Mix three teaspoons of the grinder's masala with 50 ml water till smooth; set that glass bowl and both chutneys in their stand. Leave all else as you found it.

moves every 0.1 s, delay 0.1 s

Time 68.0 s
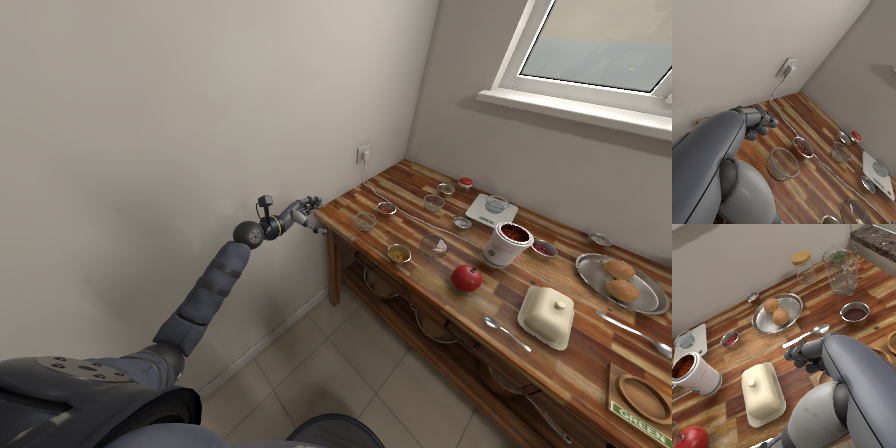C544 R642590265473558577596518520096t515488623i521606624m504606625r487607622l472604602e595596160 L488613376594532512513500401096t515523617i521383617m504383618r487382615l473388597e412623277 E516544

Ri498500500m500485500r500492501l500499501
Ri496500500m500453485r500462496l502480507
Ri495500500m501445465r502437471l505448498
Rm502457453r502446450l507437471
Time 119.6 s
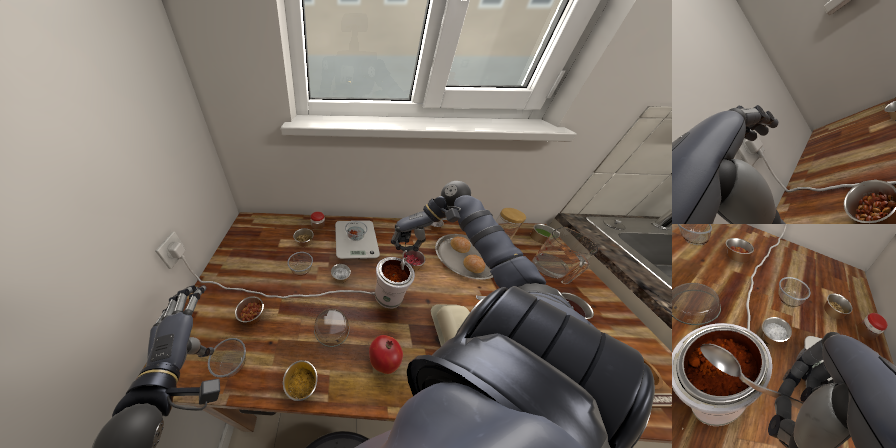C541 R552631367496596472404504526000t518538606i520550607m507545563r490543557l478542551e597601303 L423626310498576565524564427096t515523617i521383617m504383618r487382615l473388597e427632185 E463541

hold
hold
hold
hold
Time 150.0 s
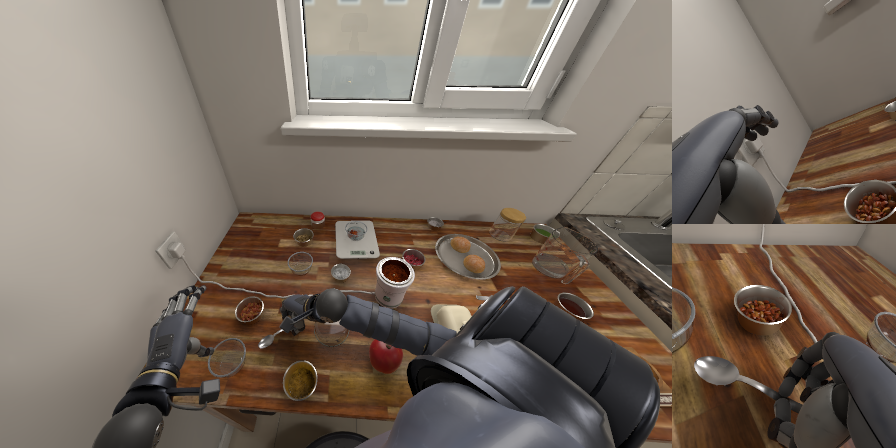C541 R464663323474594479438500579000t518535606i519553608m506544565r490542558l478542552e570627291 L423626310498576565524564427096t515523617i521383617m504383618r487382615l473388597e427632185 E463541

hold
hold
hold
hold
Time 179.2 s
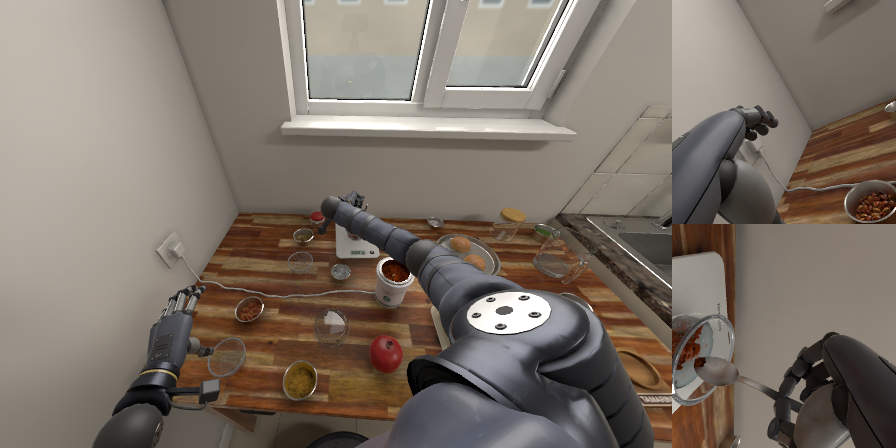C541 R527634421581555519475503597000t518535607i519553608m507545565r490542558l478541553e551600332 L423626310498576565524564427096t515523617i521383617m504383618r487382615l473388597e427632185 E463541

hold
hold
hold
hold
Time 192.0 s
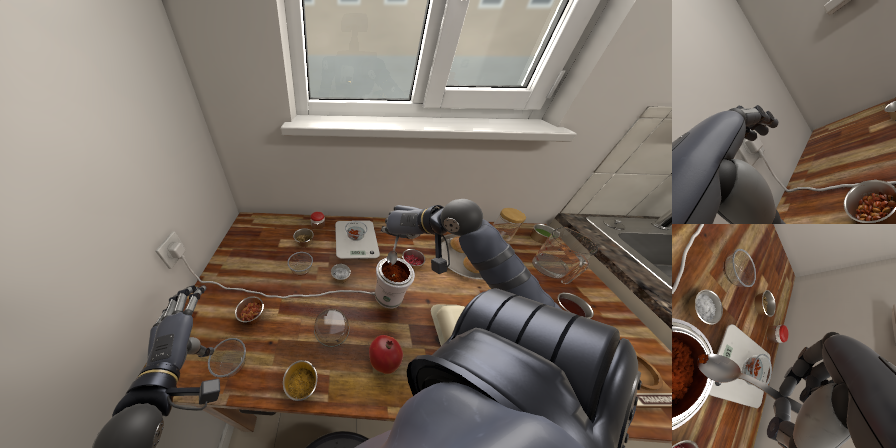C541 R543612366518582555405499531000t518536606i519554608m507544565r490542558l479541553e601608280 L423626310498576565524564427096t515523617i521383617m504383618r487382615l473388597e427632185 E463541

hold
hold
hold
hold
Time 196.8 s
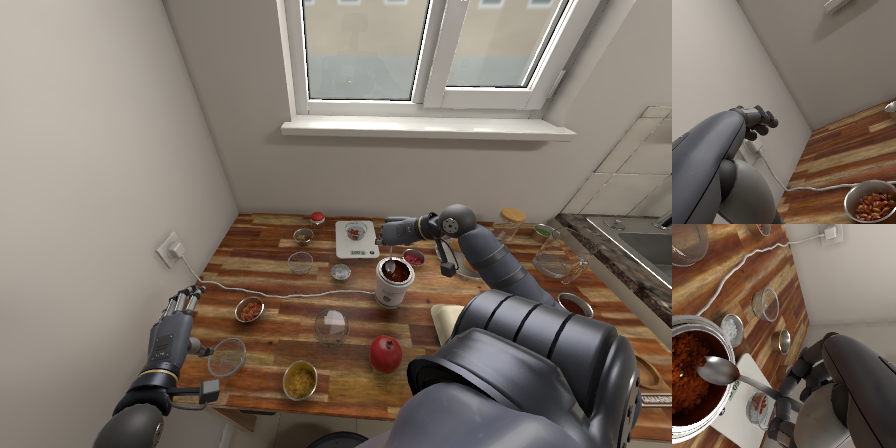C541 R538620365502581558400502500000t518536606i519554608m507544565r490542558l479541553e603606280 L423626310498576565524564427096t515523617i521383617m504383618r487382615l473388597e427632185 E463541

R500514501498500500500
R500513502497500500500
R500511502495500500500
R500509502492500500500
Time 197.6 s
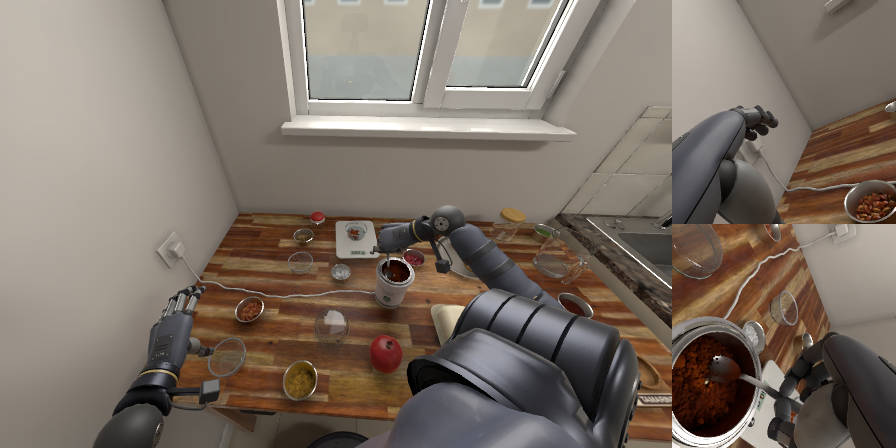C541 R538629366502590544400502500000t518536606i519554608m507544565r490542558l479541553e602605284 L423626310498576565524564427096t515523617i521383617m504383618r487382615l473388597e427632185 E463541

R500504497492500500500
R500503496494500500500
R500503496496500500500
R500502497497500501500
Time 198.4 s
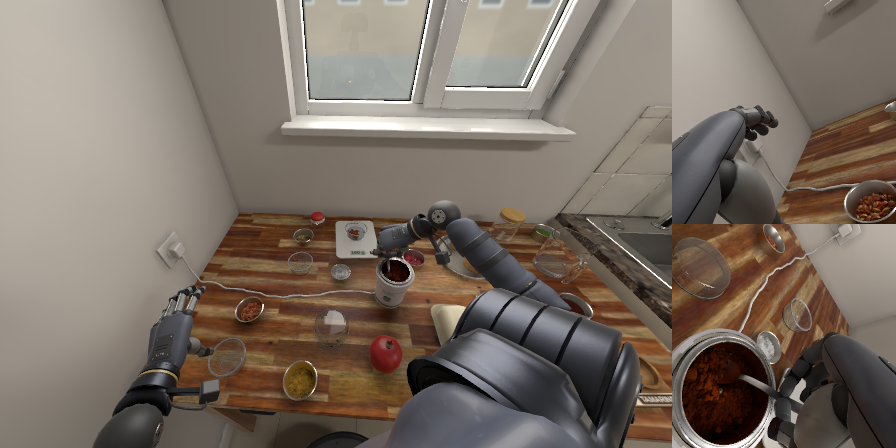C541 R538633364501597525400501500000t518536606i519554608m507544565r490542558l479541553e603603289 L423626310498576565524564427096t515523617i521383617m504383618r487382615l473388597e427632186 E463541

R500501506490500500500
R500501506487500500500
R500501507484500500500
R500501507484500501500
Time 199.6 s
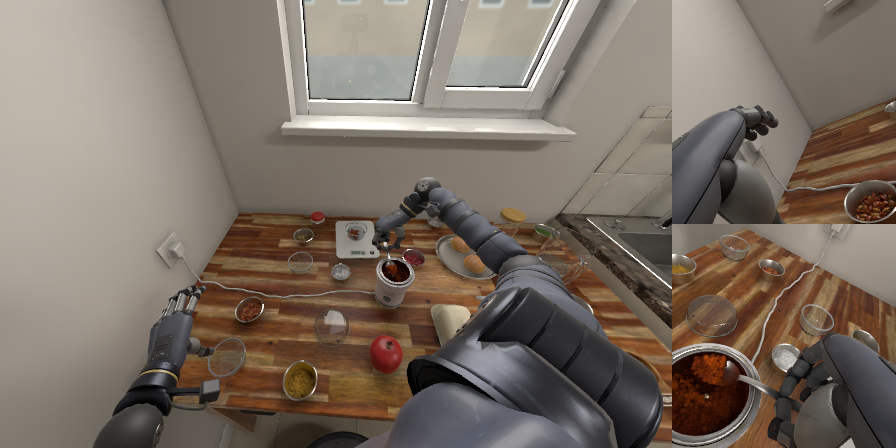C541 R538632369500596472400500500000t518536606i519554608m507544565r490542558l479541553e594593314 L423626310498576565524564427096t515523617i521383617m504383618r487382615l473388597e427632185 E463541

hold
hold
hold
hold
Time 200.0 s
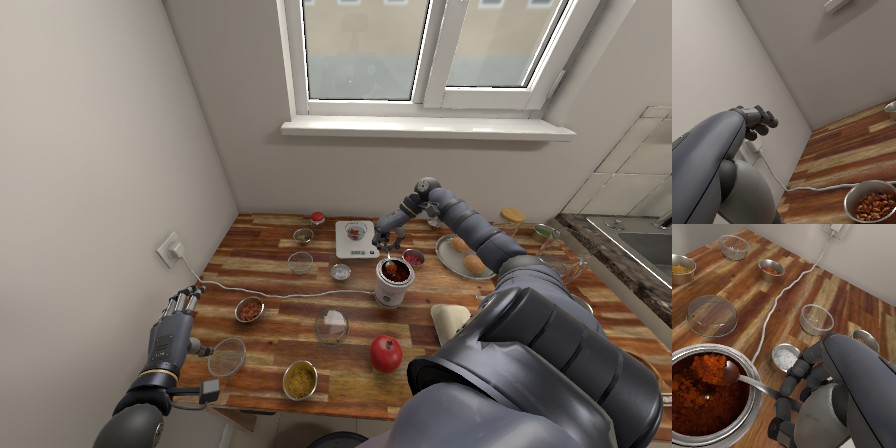C541 R538632369500596472400500500000t518536606i519554608m507544565r490542558l479541553e594593314 L423626310498576565524564427096t515523617i521383617m504383618r487382615l473388597e427632185 E463541

hold
hold
hold
hold
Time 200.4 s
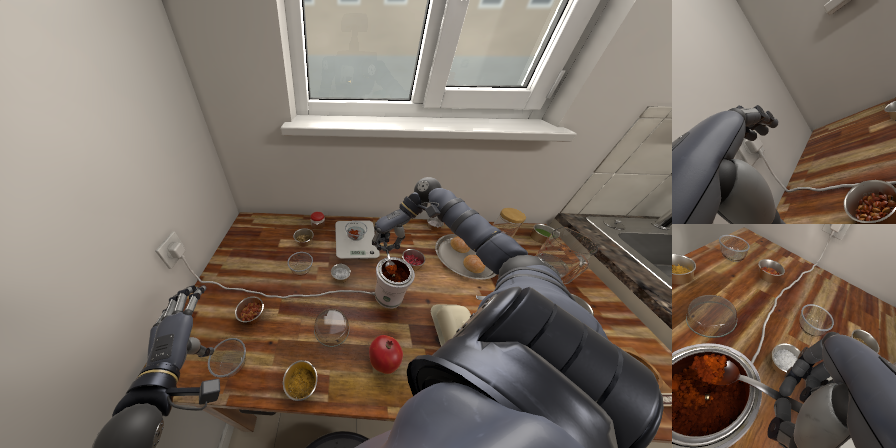C541 R538632369500596472400500500000t518536606i519554608m507544565r490542558l479541553e594593314 L423626310498576565524564427096t515523617i521383617m504383618r487382615l473388597e427632185 E463541

hold
hold
hold
hold
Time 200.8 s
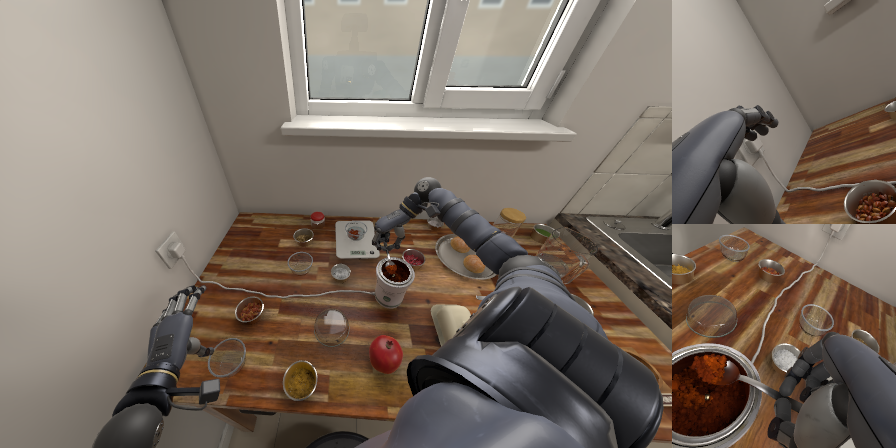C541 R538632369500596472400500500000t518536606i519554608m507544565r490542558l479541553e594593314 L423626310498576565524564427096t515523617i521383617m504383618r487382615l473388597e427632185 E463541

hold
hold
hold
hold
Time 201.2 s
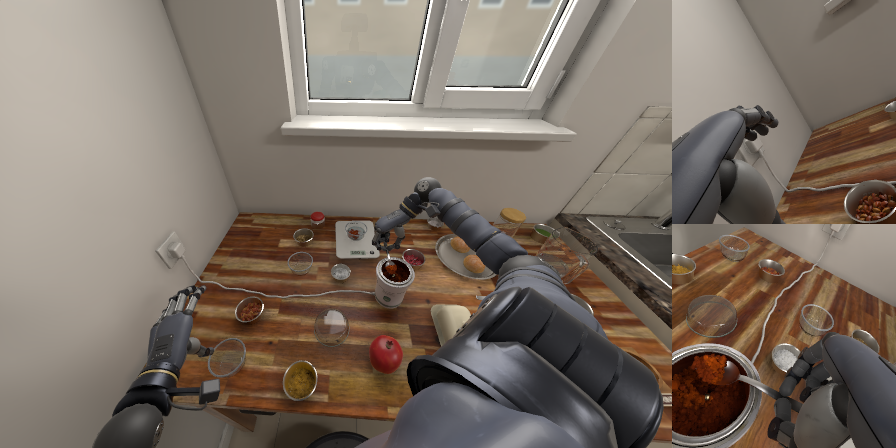C541 R538632369500596472400500500000t518536606i519554608m507544565r490542558l479541553e594593314 L423626310498576565524564427096t515523617i521383617m504383618r487382615l473388597e427632185 E463541

hold
hold
hold
hold
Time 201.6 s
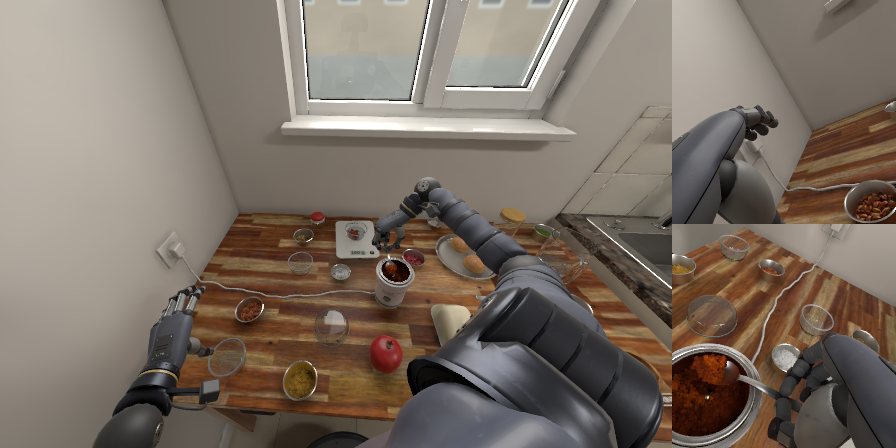C541 R538632369500596472400500500000t518536606i519554608m507544565r490542558l479541553e594593314 L423626310498576565524564427096t515523617i521383617m504383618r487382615l473388597e427632185 E463541

hold
hold
hold
hold
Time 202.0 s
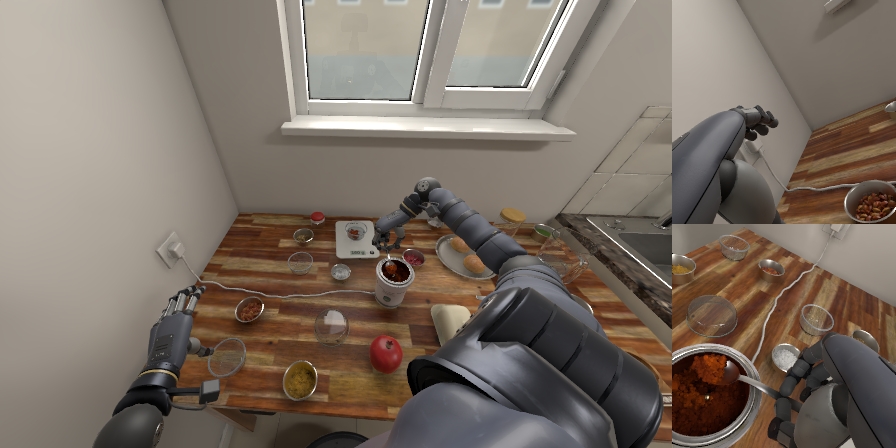C541 R538632369500596472400500500000t518536606i519554608m507544565r490542558l479541553e594593314 L423626310498576565524564427096t515523617i521383617m504383618r487382615l473388597e427632185 E463541

hold
hold
hold
hold
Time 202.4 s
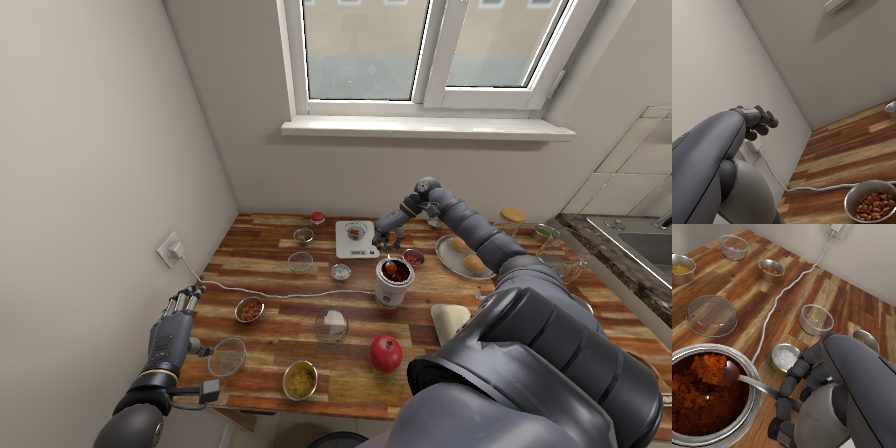C541 R538632369500596472400500500000t518536606i519554608m507544565r490542558l479541553e594593314 L423626310498576565524564427096t515523617i521383617m504383618r487382615l473388597e427632185 E463541

hold
hold
hold
hold
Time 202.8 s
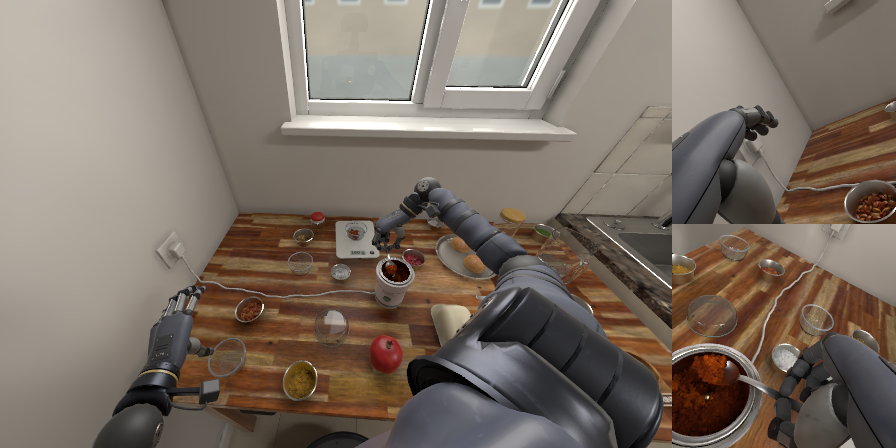C541 R538632369500596472400500500000t518536606i519554608m507544565r490542558l479541553e594593314 L423626310498576565524564427096t515523617i521383617m504383618r487382615l473388597e427632185 E463541

hold
hold
hold
hold
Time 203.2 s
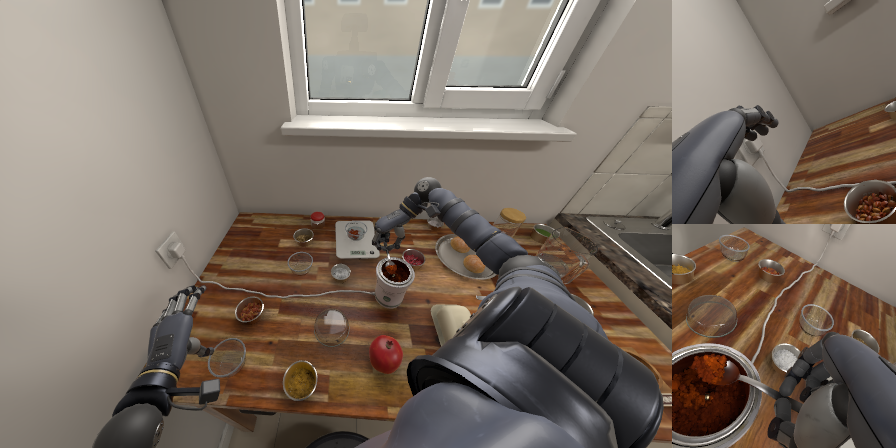C541 R538632369500596472400500500000t518536606i519554608m507544565r490542558l479541553e594593314 L423626310498576565524564427096t515523617i521383617m504383618r487382615l473388597e427632185 E463541

hold
hold
hold
hold
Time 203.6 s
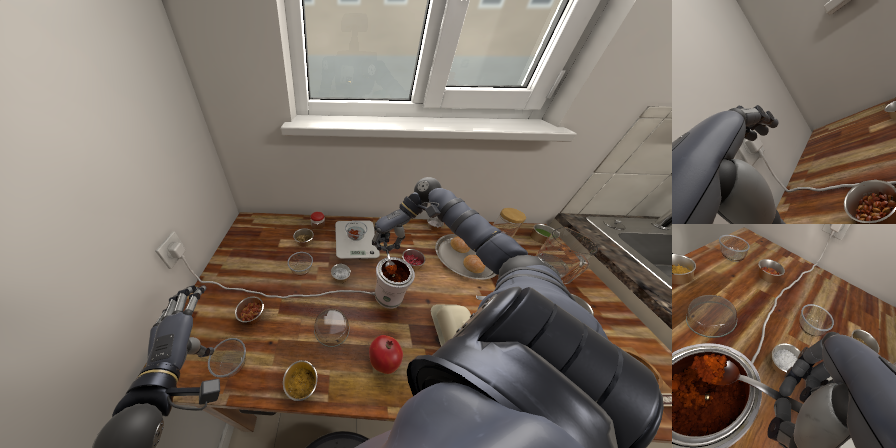C541 R538632369500596472400500500000t518536606i519554608m507544565r490542558l479541553e594593314 L423626310498576565524564427096t515523617i521383617m504383618r487382615l473388597e427632185 E463541

hold
hold
hold
hold
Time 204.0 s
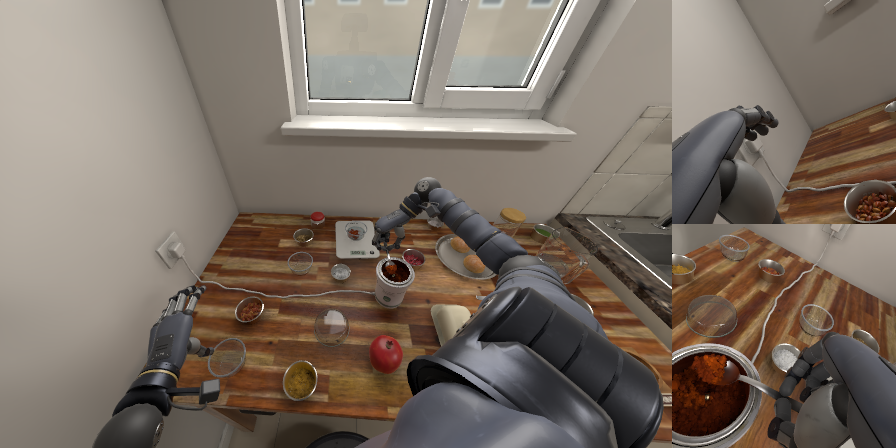C541 R538632369500596472400500500000t518536606i519554608m507544565r490542558l479541553e594593314 L423626310498576565524564427096t515523617i521383617m504383618r487382615l473388597e427632185 E463541

hold
hold
hold
hold
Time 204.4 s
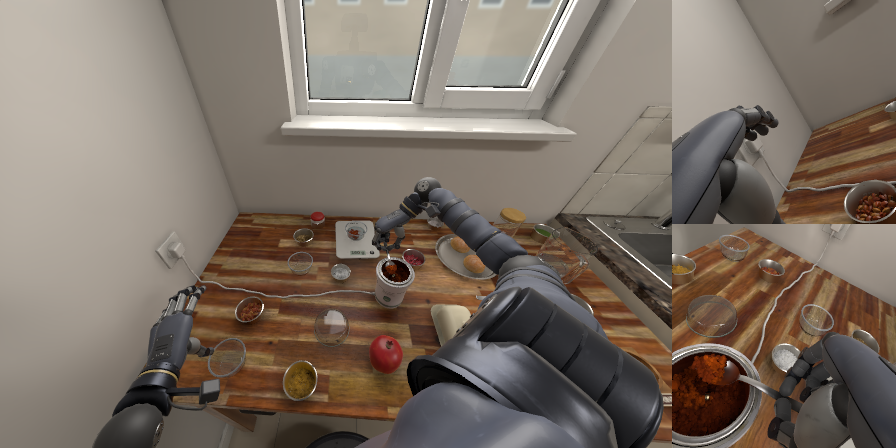C541 R538632369500596472400500500000t518536606i519554608m507544565r490542558l479541553e594593314 L423626310498576565524564427096t515523617i521383617m504383618r487382615l473388597e427632185 E463541

hold
hold
hold
hold
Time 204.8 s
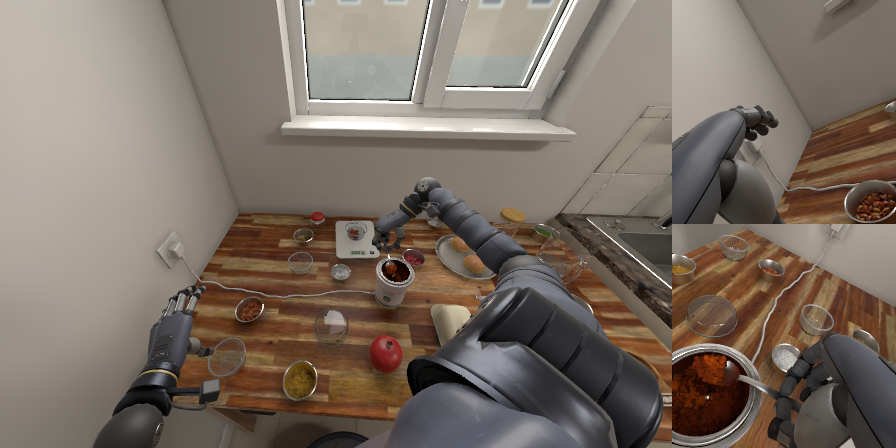C541 R538632369500596472400500500000t518536606i519554608m507544565r490542558l479541553e594593314 L423626310498576565524564427096t515523617i521383617m504383618r487382615l473388597e427632185 E463541

hold
hold
hold
hold
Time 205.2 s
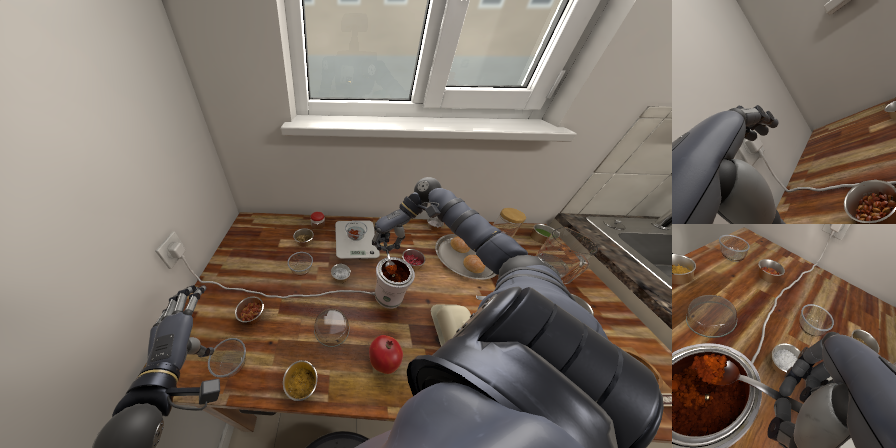C541 R538632369500596472400500500000t518536606i519554608m507544565r490542558l479541553e594593314 L423626310498576565524564427096t515523617i521383617m504383618r487382615l473388597e427632185 E463541

hold
hold
hold
hold
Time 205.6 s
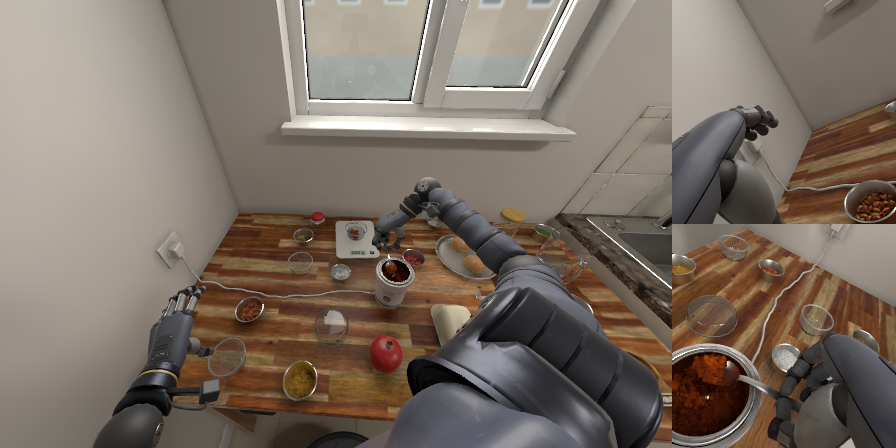C541 R538632369500596472400500500000t518536606i519554608m507544565r490542558l479541553e594593314 L423626310498576565524564427096t515523617i521383617m504383618r487382615l473388597e427632185 E463541

hold
hold
hold
hold
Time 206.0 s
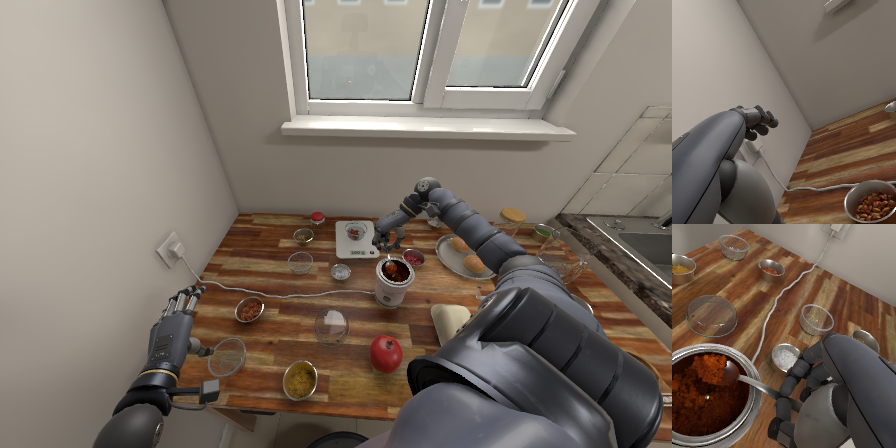C541 R538632369500596472400500500000t518536606i519554608m507544565r490542558l479541553e594593314 L423626310498576565524564427096t515523617i521383617m504383618r487382615l473388597e427632185 E463541

hold
hold
hold
hold
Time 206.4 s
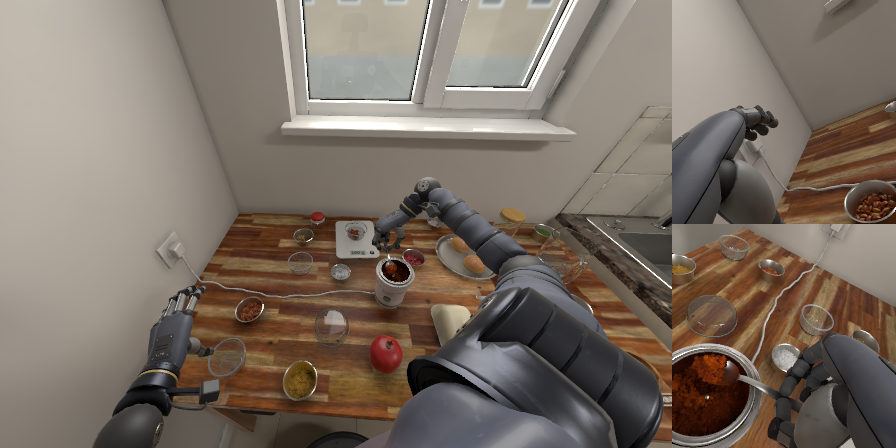C541 R538632369500596472400500500000t518536606i519554608m507544565r490542558l479541553e594593314 L423626310498576565524564427096t515523617i521383617m504383618r487382615l473388597e427632185 E463541

hold
hold
hold
hold
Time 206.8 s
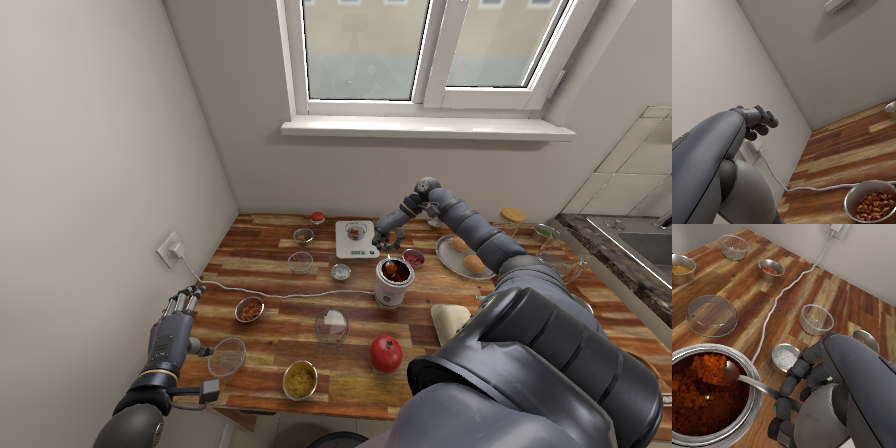C541 R538632369500596472400500500000t518536606i519554608m507544565r490542558l479541553e594593314 L423626310498576565524564427096t515523617i521383617m504383618r487382615l473388597e427632185 E463541

hold
hold
hold
hold
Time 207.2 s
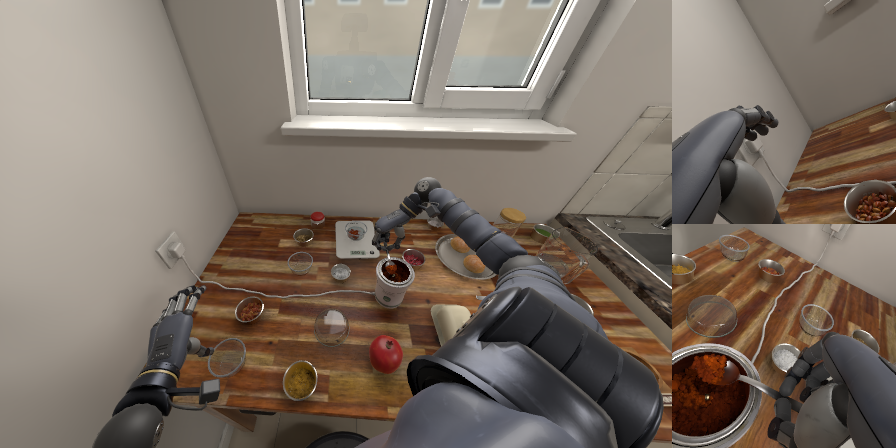C541 R538632369500596472400500500000t518536606i519554608m507544565r490542558l479541553e594593314 L423626310498576565524564427096t515523617i521383617m504383618r487382615l473388597e427632185 E463541

hold
hold
hold
hold
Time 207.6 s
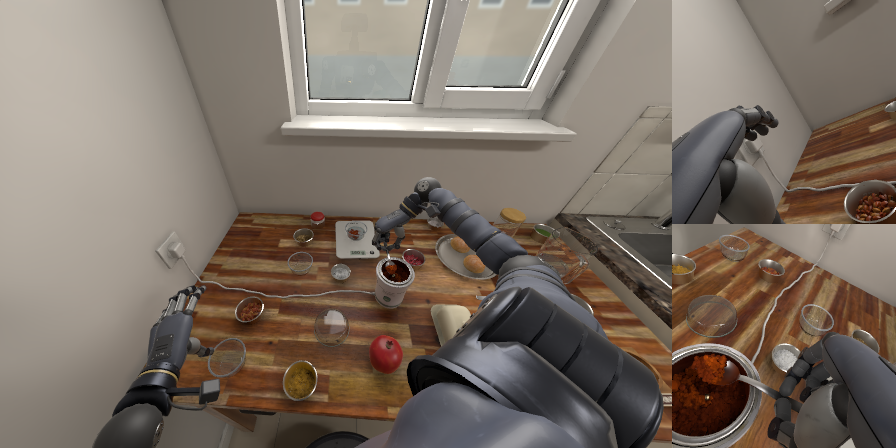C541 R538632369500596472400500500000t518536606i519554608m507544565r490542558l479541553e594593314 L423626310498576565524564427096t515523617i521383617m504383618r487382615l473388597e427632185 E463541

hold
hold
hold
Rt501504498
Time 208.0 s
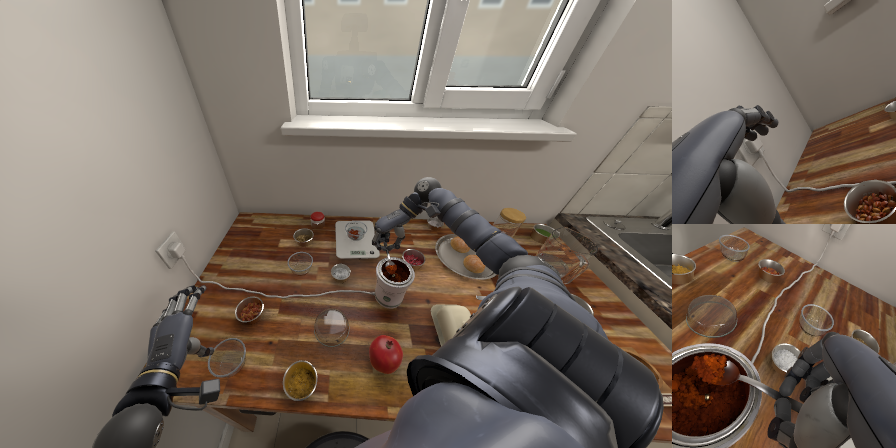C541 R538632369500596472400500500000t518536606i519554608m507544565r490542558l479541553e594593314 L423626310498576565524564427096t515523617i521383617m504383618r487382615l473388597e427632185 E463541

R500499501
R499495506500504500500
R498492512500509500500
R497490519500514500500
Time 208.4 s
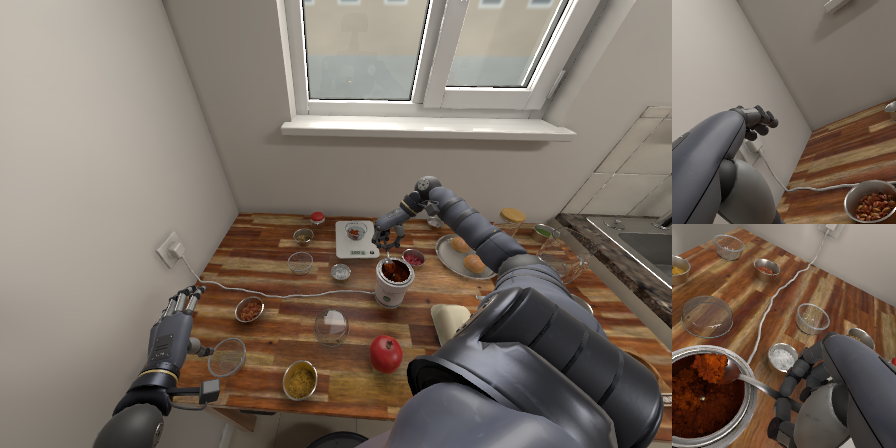C541 R538631371499596472400500505000t518535606i519554608m507544565r490542558l479541553e594593315 L423626310498576565524564427096t515523617i521383617m504383618r487382615l473388597e427632185 E463541

R496492524500517500500
R497497526501518500500
R497503526501518500500
R498507526501518500500
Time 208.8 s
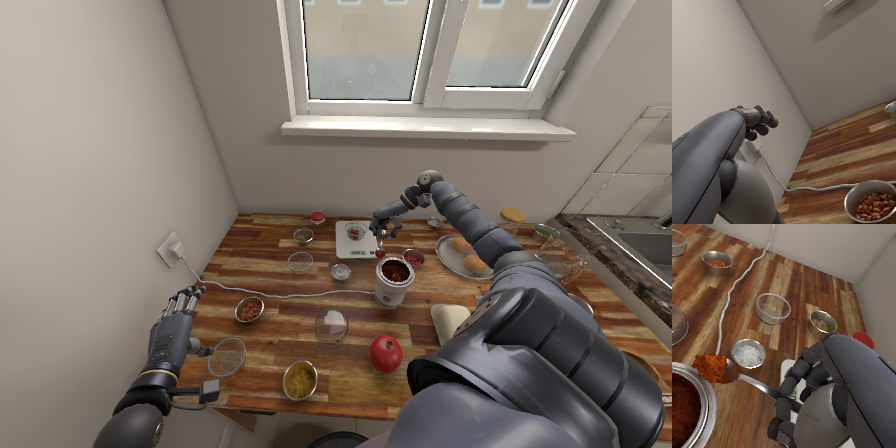C541 R536629381492596474404500529000t518535606i519554608m507544565r490542558l479541553e592592317 L423626310498576565524564427096t515523617i521383617m504383618r487382615l473388597e427632185 E463541

R499508526501518500500m500500501
R500508526501518500500r500500501l500499501
R500508526501518500500m499500502
R501508526501518499500r500500502l500499502
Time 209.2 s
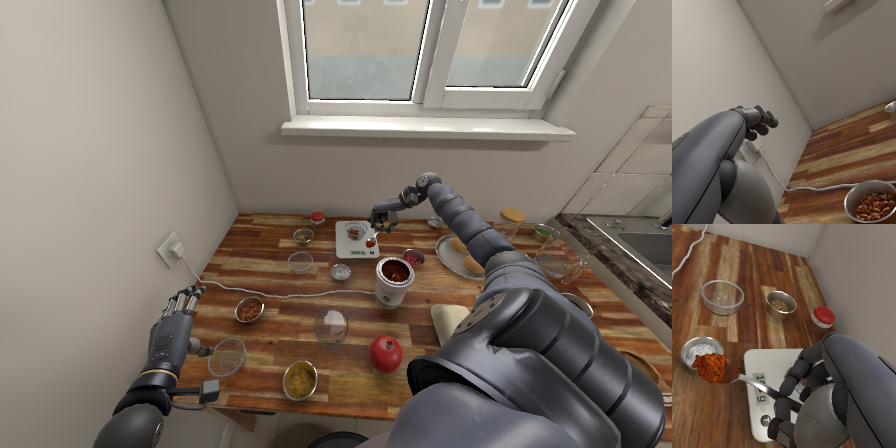C541 R536632393485596477416499554000t518535606i519554608m507544566r490542559l479541553e589594318 L423626310498576565524564427096t515523617i521383617m504383618r487382615l473388597e427632185 E463541

R502508526501518499500m500500502
R502508526501518500500
R502509526501518500500
R503508526501518499500
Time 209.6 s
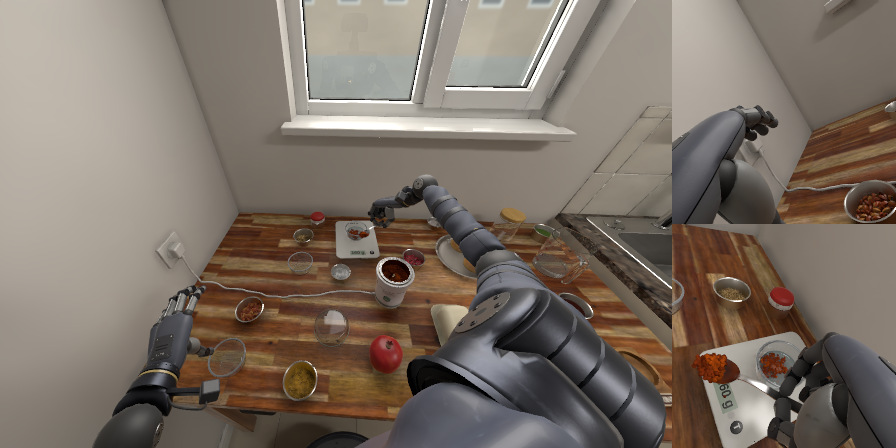C541 R536636403481596482431500572000t518535606i519554608m507544568r490542560l479540555e585595320 L423626310498576565524564427096t515523617i521383617m504383618r487382615l473388597e427632185 E463541

R504509526501518499500
R505512526501518499500
R505516526501518499500
R505523525501517499500
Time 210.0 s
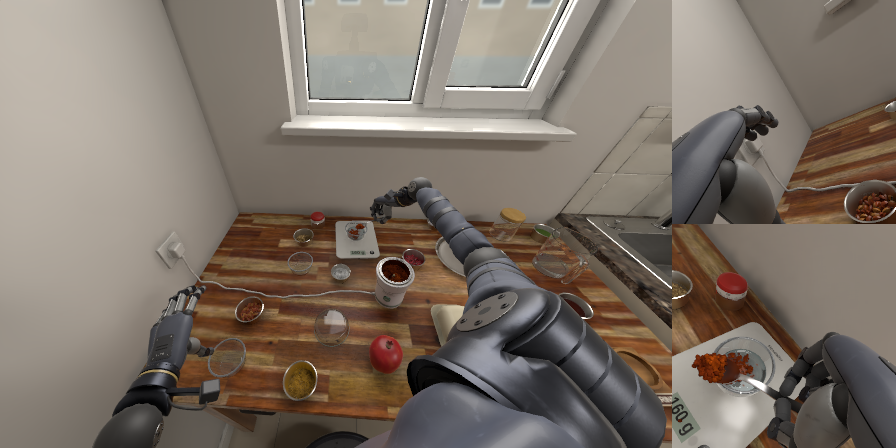C541 R538641416477597489455500590000t518535606i519554608m507544568r490542560l479540555e581597323 L423626310498576565524564427096t515523617i521383617m504383618r487382615l473388597e427632185 E463541

R504524521501515498500
R500515513502510493500
R495503505504505487500
R491494500505502483500r500499501
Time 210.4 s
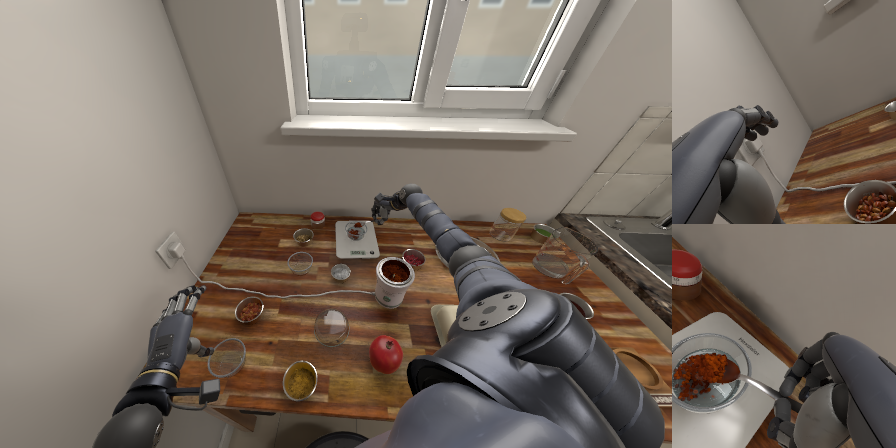C541 R539649424483598495473500596000t518535606i519554608m507544568r490542560l479540555e574598326 L423626310498576565524564427096t515523617i521383617m504383618r487382615l473388597e427632185 E463541

R491491498505501482500
R491491498505500482500m500500499r500500499
R491492497504500482500
R491492497504500483500l500500499
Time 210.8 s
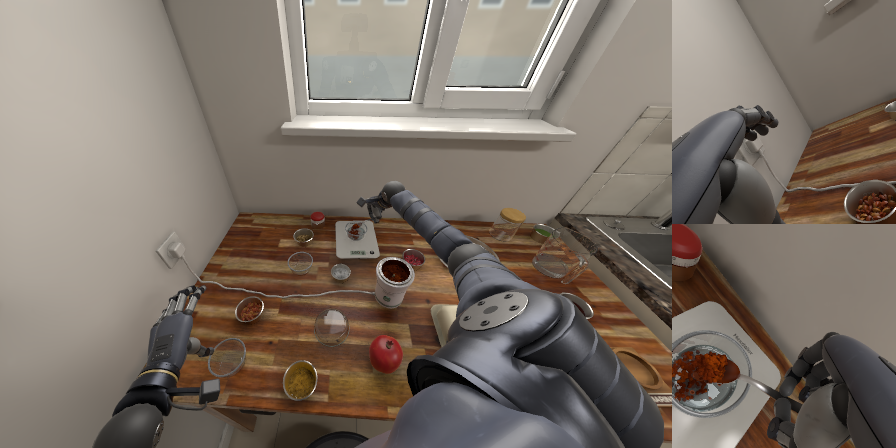C541 R536645424509600502474500597000t518535606i519554608m507544568r490541561l479540555e573598327 L423626310498576565524564427096t515523617i521383617m504383618r487382615l473388597e427632186 E463541

R491492498504500483500m500500499r499500499l500501499
R491493497504500482500
R490492497504500482500m500500499r500501499l500501499
R491493498504500483500m500500499r500501499
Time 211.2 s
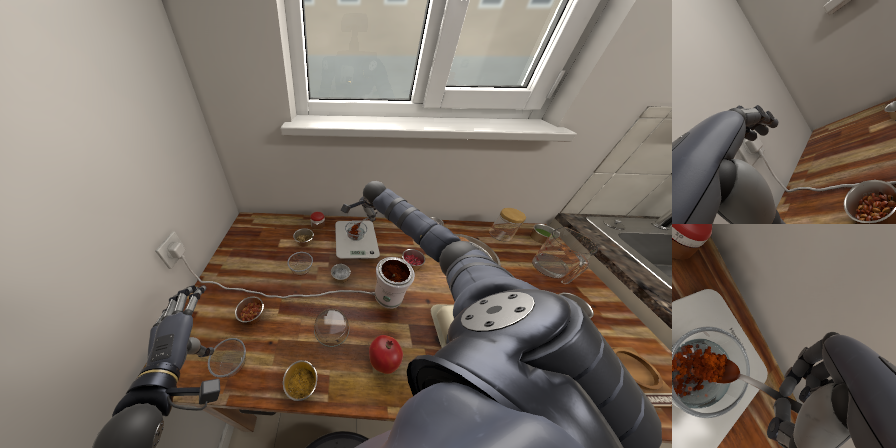C541 R534642423532595508474501597000t518535606i519554608m507544567r490541559l478541554e569598329 L423626310498576565524564427096t515523617i521383617m504383618r487382615l473388597e427632185 E463541

R491493498504500483500
R491493498504500482500r500500499
R491493498504500482500
R491494498504500482500
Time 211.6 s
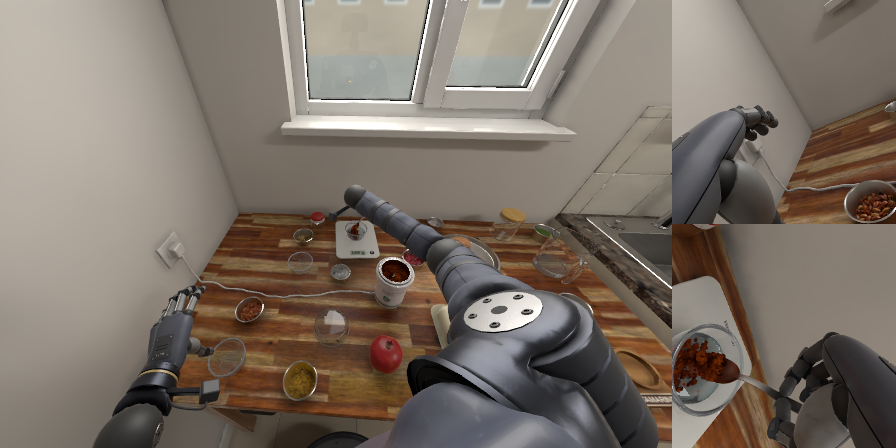C541 R530638422558580514475501597000t518535606i519554608m507544566r490542558l478541553e562598331 L423626310498576565524564427096t515523617i521383617m504383618r487382615l473388597e427632185 E463541

R491494497504500483500
R492494497504500483500
R493494498504500484500
R495497499503500490500
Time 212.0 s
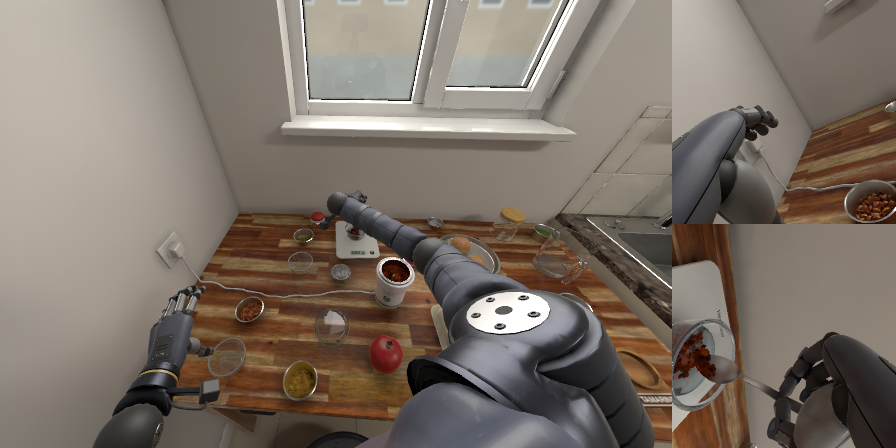C541 R528635421576562518475502597000t518535606i519554608m507544566r490542558l478541553e555599333 L423626310498576565524564427096t515523617i521383617m504383618r487382615l473388597e427632185 E463541

R498499500501500495500
R500501499
hold
hold
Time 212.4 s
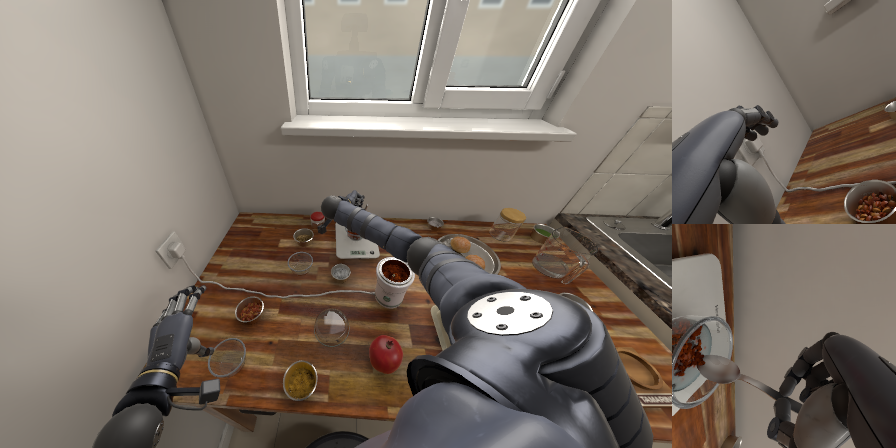C541 R527634421581556519475502597000t518535606i519554608m507544566r490542558l478541553e552599333 L423626310498576565524564427096t515523617i521383617m504383618r487382615l473388597e427632185 E463541

R500500500
hold
hold
hold
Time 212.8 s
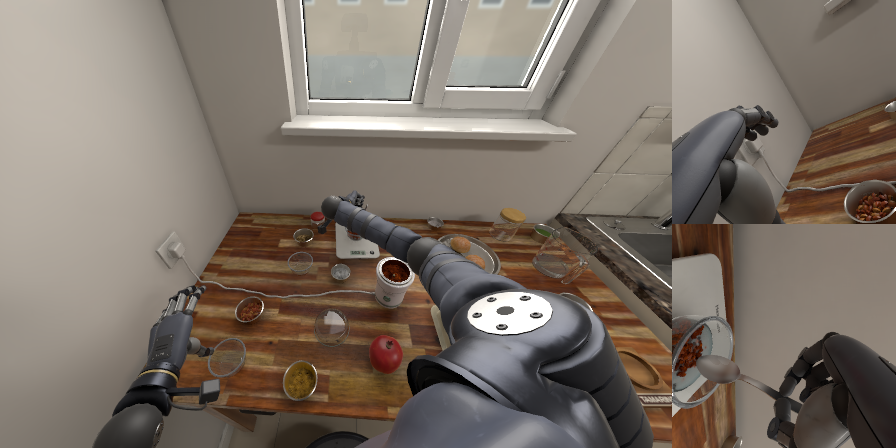C541 R527634421581556519475502597000t518535606i519554608m507544566r490542558l478541553e552599333 L423626310498576565524564427096t515523617i521383617m504383618r487382615l473388597e427632185 E463541

R505508501501504502500
R508515502501507503500
R505518505501505502500
R499515509
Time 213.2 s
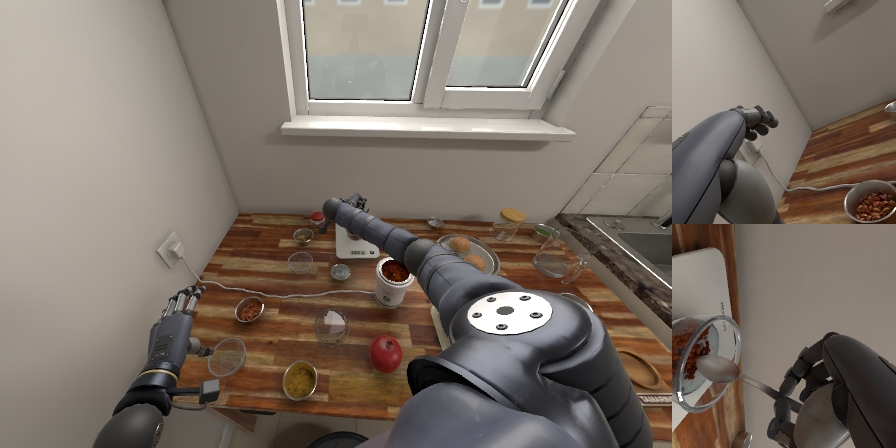C541 R529639422580558515481501598000t518535606i519554608m507544566r490542558l478541553e550600333 L423626310498576565524564427096t515523617i521383617m504383618r487382615l473388597e427632185 E463541

R491510507
R485503503m500500499
R485500494l501500499
R490500487e503502499
